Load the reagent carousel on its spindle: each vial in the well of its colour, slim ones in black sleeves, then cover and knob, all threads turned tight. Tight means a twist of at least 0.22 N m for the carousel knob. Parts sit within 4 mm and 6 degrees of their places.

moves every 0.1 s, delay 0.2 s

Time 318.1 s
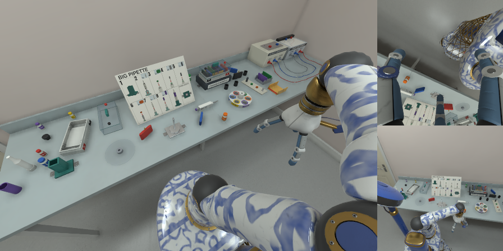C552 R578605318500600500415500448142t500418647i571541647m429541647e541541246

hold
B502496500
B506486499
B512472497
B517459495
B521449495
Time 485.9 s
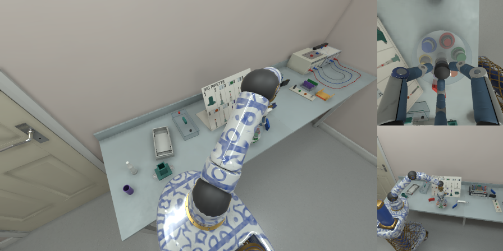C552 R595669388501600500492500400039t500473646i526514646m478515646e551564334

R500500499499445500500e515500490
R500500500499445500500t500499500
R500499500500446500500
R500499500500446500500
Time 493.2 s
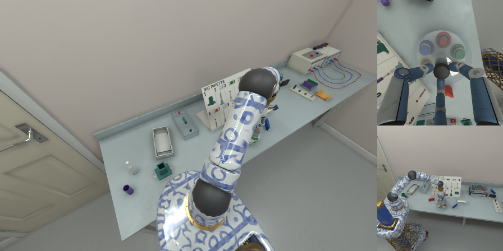C552 R595669388500600500465500406034t500475646i523515647m481512646e549564335

R500500499500447500500t500498501i501500500e514498490
R500500499499445500500
R500500499499445500500
R500500500500445500500t500499500
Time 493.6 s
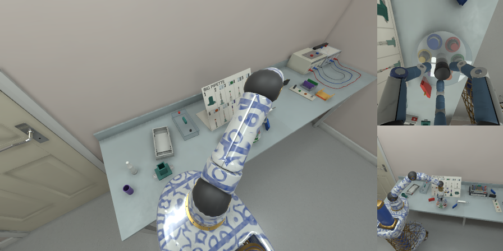C552 R595669388500600500530500405043t500471646i526515646m475515646e554564332

R500500500500446500500e514500489
R501500500500445500500
R501500500499446500500
R500500500499446500500
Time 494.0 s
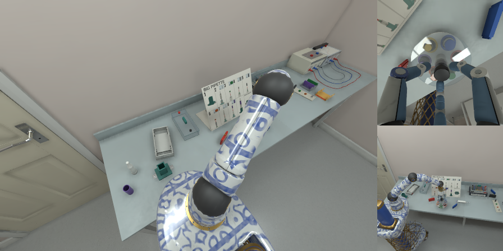C552 R595669388500600500589500455044t500470647i526515646m474515646e559564328

R500500499500445500500
R500500499500445500500e514503490
R500499500499446500500
R500500500499446500500
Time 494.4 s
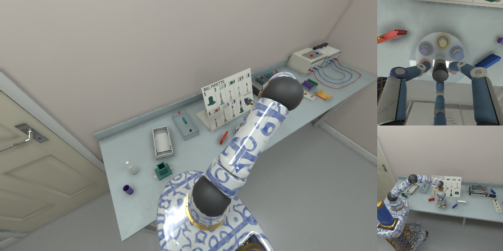C552 R595669388500600500595500531044t500470647i526515646m474515646e564565325

R500500500499445500500
R500500499500445500500e514506490
R500500500500445500500
R501500500499445500500
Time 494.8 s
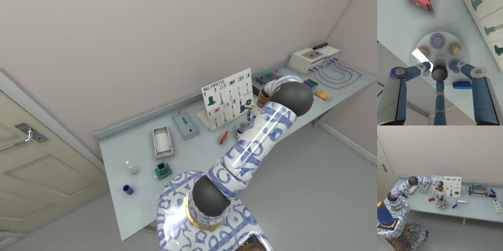C552 R595669388500600500545500589044t500470647i526515646m474515646e569567321

R500500500499446500500
R500500500499446500500e513508492
R500500499499446500500
R500500500500445500500
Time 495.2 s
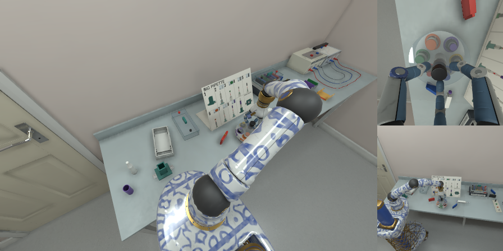C552 R595669388500600500469500595044t500470647i526515646m474515646e574569318

R500500500500445500500
R500500500499446500500e512510493
R500500500499446500500
R500500500499447500500
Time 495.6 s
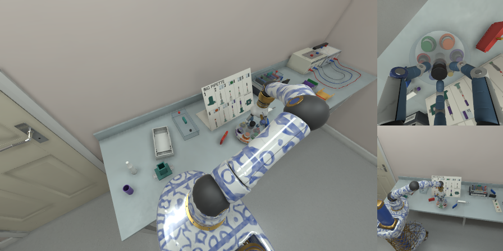C552 R595669388500600500411500545044t500470647i526515646m474515646e579573315

R500500500500455500500
R500500500500467500500t500503500i498499500m501499500
R500500500500479500500t500505500i496498500m506496500e505505496
R499500500500488500500t500505500i496498500m508495500
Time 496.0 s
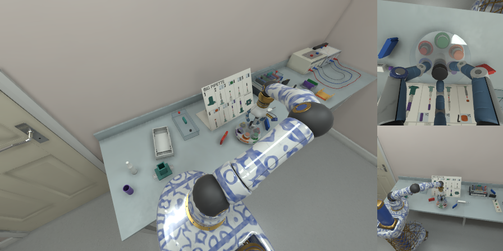C552 R595669388500600500402500478044t500470647i526515646m474515646e582576313

R500501499500496500500t500505500i496498500m503498500
R500500500500501500500t500505500i496498500m504498500
R500500500500503500500t500501500i496498500
R500500500500505500500t500509496i489493495m512493495
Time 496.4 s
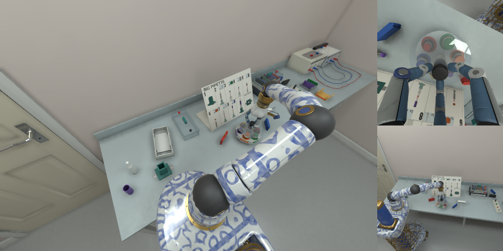C552 R595669388500600500407500464032t500476647i521512647m480511646e583577313

R500500500500512500500t500519490i477486486m523487486
R500499500500521500500t500525487i471483480m529483480
R500499500500536500500i471484481m527483481
R499499500501548500500t500525487i470484479m528482479e492491504
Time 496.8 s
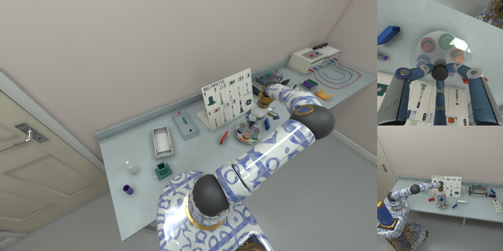C552 R595669388500600500403500476027t500478646i520511646m483511646e582576313

R499498500501555500500t500525486m528481479
R499498500501556500500
R499498500500556500500
R499498500500555500500e489492507
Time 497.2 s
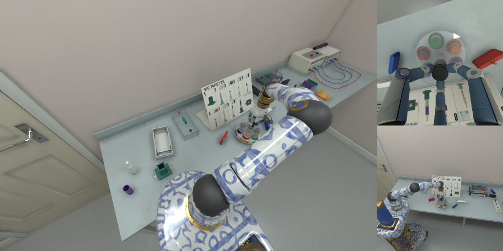C552 R595670388500600500410500543027t500478646i519511645m483510645e578572316

R499498500501556500500
R498498500501556500500
R498498500501555500500
R498497500501556501500i470483479m529481478e489494507
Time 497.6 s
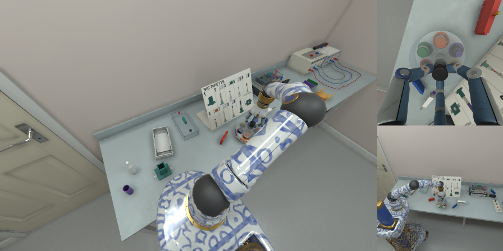C552 R596670388500600500468500595026t500478646i519511645m483510646e573569319

R498497501501556500500
R498497501501556500500
R498497501501556500500
R498497501501556500500e489495507
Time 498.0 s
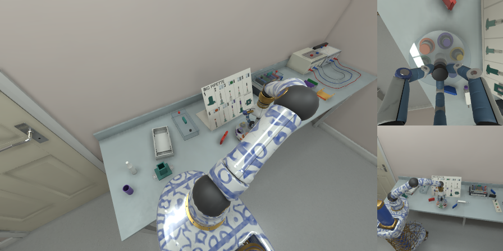C552 R596670388500600500545500589026t500478646i518511645m482510646e568566322

R497497501501556500500
R497497502501555500500
R498497502501556500500
R498497502501556500500
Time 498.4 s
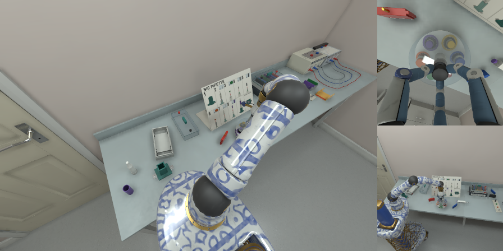C552 R596670387500600500595500530026t500479645i518512645m482511646e563565326

R498497502501555500500t500524487i471481479m530480477
R498496502501555500500e488497506
R498496502501556500500e488497506
R498496502501556500500e487497507
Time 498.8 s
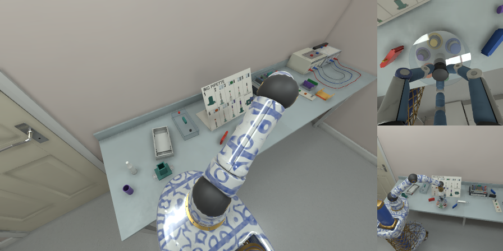C552 R596670387500600499588500452026t500479645i518512645m482511646e558564329

R498496502501556499500e486498508
R497496502501555499500
R498496502501555500500
R498496502501554500500
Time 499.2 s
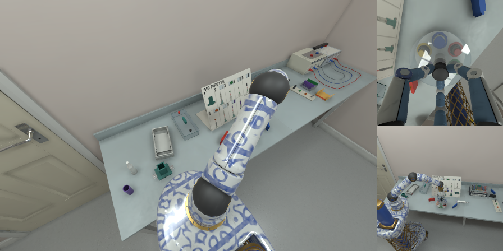C552 R596670387500600500527500404027t500479645i519512646m483511646e553564333

R498496502501543500500
R498496502500530500500
R498496502500516500500
hold
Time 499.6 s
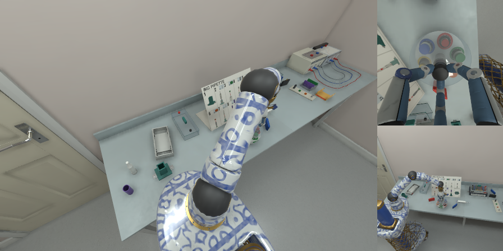C552 R596670387500600500460500408026t500479645i519511646m483511645e549564336

hold
R498496502501498500500t500519491i475486485m522484485
R498497502500496500500t500507497i491495496m508494496
R498497502500495500500t500499500i501500500m499500500
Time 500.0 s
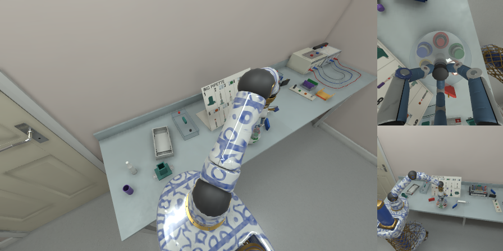C552 R596670387500600500451500413027t500479645i520511646m484511645e548564336

R498497502500494500500t500499500i501500500m499501500
R499498501500487500500t500498500m498501500
R500500500500478500500t500498500i499499499m498501500
R500500500500464500500t500495500i502501499m494503500
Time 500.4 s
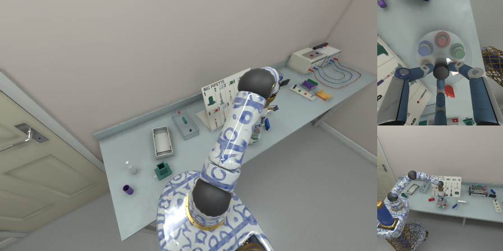C552 R595669388500600500458500409032t500477646i524513647m483512646e549564336

R500500500500452500500m494503500
R500500500500446500500t500496500i503501499m495502500
R500500500500446500500t500498501i501501500m497501501
R500500499499446499500m498500501
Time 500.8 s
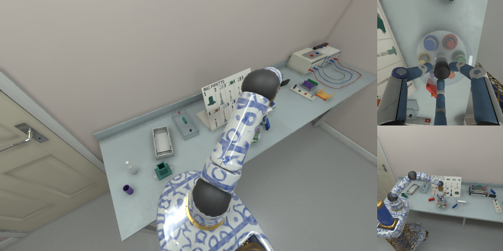C552 R595669388500600500512500401040t500472646i525514646m477515646e552564333

R500500499499445499500e514499490
R500500500499446500500
R501499500500446501500
R501500500500445500500
